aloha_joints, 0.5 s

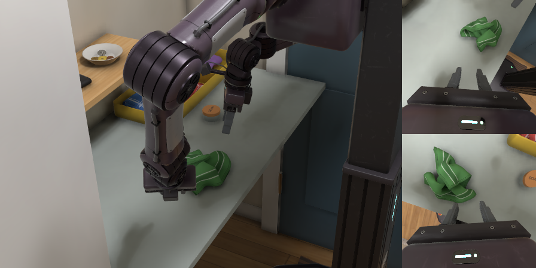R joints -9 27 -44 111 -26 -73 51, 298 -51 118, 19 9 -98, 43 -90 0, 50. L joints 39 81 -109 110 2 4 39, 283 256 120, 30 -54 -79, -87 -50 1, 36. Torso joints 886. Base. Camera -323 1167 995, 42 -72 -55, -88 -48 -3
[0.685, 1.414, -1.897, 1.914, 0.033, 0.072, 0.673, 0.32, -0.153, 0.471, -0.764, 1.944, -0.457, -1.273, 0.885, 0.45, 0.886, 0.000, 0.000, 0.000]

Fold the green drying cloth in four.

[0.667, 1.324, -1.890, 1.904, 0.044, -0.034, 0.705, 0.54, -0.120, 0.539, -0.761, 1.906, -0.564, -1.091, 0.785, 0.63, 0.887, 0.000, 0.000, 0.000]
